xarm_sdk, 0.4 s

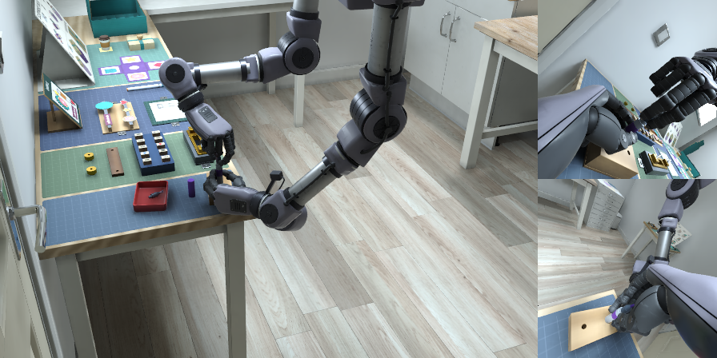R 298 -86 119, -1 0 -100, -71 71 0, 15, tips 15 32 124, 22 62 125, 5 62 125, -11 40 65, -27 38 59. L 298 -79 75, 14 -99 0, -99 -14 0, 9, tips 15 -34 124, 21 -59 126, 5 -59 124, -12 -43 55, -28 -40 51. Base. Camera 444 1184 854, -18 -83 -53, -98 21 1
right.set_servo_cartesian([298.0, -85.6, 119.5, 179.8, -0.3, -135.1])
right.set_gripper_position(132)
right.move_thumb(14.6, 31.8, 123.9)
right.move_index(21.7, 61.6, 125.1)
right.move_middle(5.0, 61.9, 125.1)
right.move_ring(-11.3, 39.7, 65.5)
right.move_little(-27.1, 37.8, 59.5)
left.set_servo_cartesian([298.3, -78.6, 74.6, 3.2, -89.8, 94.7])
left.set_gripper_position(84)
left.move_thumb(15.3, -34.3, 124.3)
left.move_index(21.5, -58.6, 125.6)
left.move_middle(5.0, -58.9, 124.4)
left.move_ring(-11.8, -43.0, 55.4)
left.move_little(-27.7, -39.8, 50.5)
base.move(0.0, 0.0, 0.0)

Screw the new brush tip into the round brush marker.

right.set_servo_cartesian([298.0, -84.9, 119.8, 180.2, -0.1, -135.6])
right.set_gripper_position(64)
right.move_thumb(14.6, 35.7, 123.9)
right.move_index(21.7, 57.6, 125.1)
right.move_middle(5.0, 56.9, 125.1)
right.move_ring(-11.4, 39.7, 66.0)
right.move_little(-27.1, 37.8, 59.6)
left.set_servo_cartesian([298.0, -78.1, 73.7, 25.9, -89.9, 71.9])
left.set_gripper_position(0)
left.move_thumb(17.1, -59.7, 114.2)
left.move_index(20.5, -43.2, 119.6)
left.move_middle(5.0, -47.7, 119.2)
left.move_ring(-11.6, -42.6, 55.7)
left.move_little(-27.5, -39.9, 50.5)
